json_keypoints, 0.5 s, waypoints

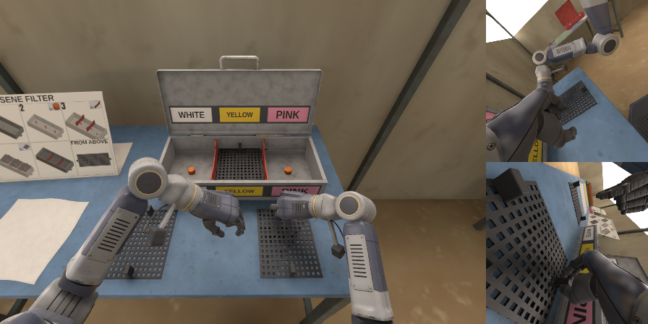R 488 -128 28, 59 6 -81, -4 100 5, 6, tips 14 36 124, 22 57 126, 5 57 125, -10 43 56, -22 41 51. L 362 32 123, -1 -16 -99, -1 99 -16, 14, tips 15 -26 124, 15 -68 125, 6 -44 74, -10 -40 66, -22 -39 60. Base. Head 0 45. Camera 114 0 615, 70 0 -71, 0 -100 0
{"right": {"points": [417.4, -134.9, 124.5, 488.5, -140.7, 27.1, 487.6, -114.8, 28.3], "thumb": [14.3, 36.3, 124.0], "index": [22.3, 57.1, 125.9], "middle": [5.3, 57.4, 125.3], "ring": [-10.0, 43.1, 55.7], "little": [-21.7, 41.5, 51.1]}, "left": {"points": [363.8, 51.2, 241.1, 362.4, 49.3, 119.9, 362.6, 15.4, 125.3], "thumb": [15.0, -26.3, 124.2], "index": [15.5, -67.5, 125.3], "middle": [6.5, -43.7, 74.0], "ring": [-9.8, -40.0, 65.9], "little": [-21.6, -39.0, 59.5]}, "base": [0.0, 0.0, 0.000], "head": [-0.002, 0.786]}

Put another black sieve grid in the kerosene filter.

{"right": {"points": [417.1, -135.3, 124.0, 488.2, -138.1, 26.8, 487.5, -118.1, 27.8], "thumb": [19.0, 69.0, 108.0], "index": [20.0, 39.5, 118.6], "middle": [5.3, 42.4, 117.3], "ring": [-10.3, 42.6, 55.7], "little": [-21.2, 41.2, 51.4]}, "left": {"points": [322.8, -42.9, 226.1, 317.8, -44.5, 105.0, 318.4, -78.1, 110.2], "thumb": [15.0, -26.4, 124.2], "index": [15.3, -67.1, 124.7], "middle": [6.4, -43.7, 74.1], "ring": [-9.9, -40.0, 65.6], "little": [-20.8, -39.8, 59.1]}, "base": [0.0, 0.1, 0.000]}
